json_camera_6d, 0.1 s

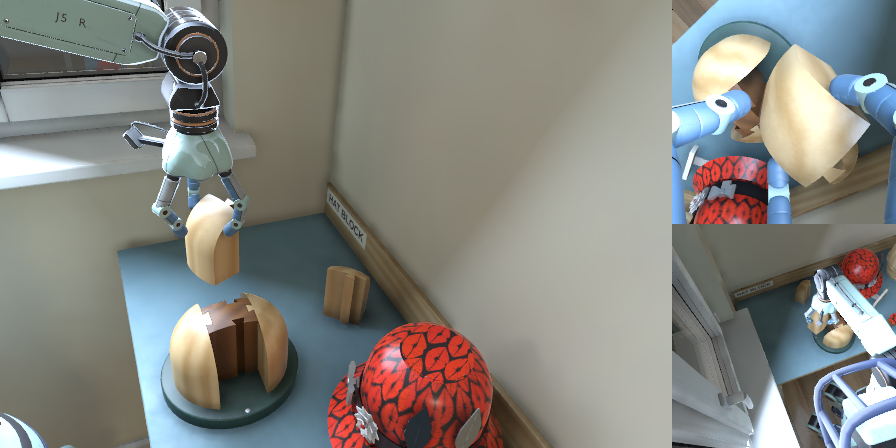R -197 -6 726, -10 81 58, 65 -38 65, 67, tips 0 -34 145, 42 18 146, -40 17 146. Base. Camera 685, 9 -81 -57
{"arm": {"position": [-0.197, -0.006, 0.726], "rotation": [-0.752, -0.442, 0.489, 0.651, -0.385, 0.654], "gripper": 0.067, "thumb": [0.000, -0.034, 0.145], "index": [0.042, 0.018, 0.146], "middle": [-0.040, 0.017, 0.146]}, "base": [0.000, 0.000, 0.000]}

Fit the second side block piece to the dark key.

{"arm": {"position": [-0.170, 0.023, 0.691], "rotation": [-0.939, -0.264, 0.222, 0.332, -0.518, 0.789], "gripper": 0.052, "thumb": [0.000, -0.034, 0.145], "index": [0.027, 0.016, 0.144], "middle": [-0.025, 0.015, 0.143]}, "base": [0.000, 0.000, 0.000]}
